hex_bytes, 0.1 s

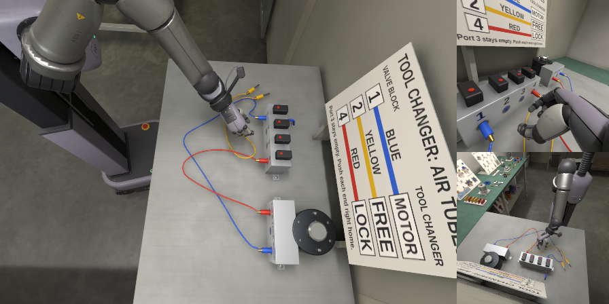R 99 623 320, 56 81 16, 28 0 -96, 15, tips 12 20 104, 13 58 105, 5 36 62, -9 33 55. Base. Camera 705, 5 93 35, 100 -5 0

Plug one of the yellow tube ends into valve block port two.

8626C08688388057BAD1A800800800800800800800800800800800800800800800
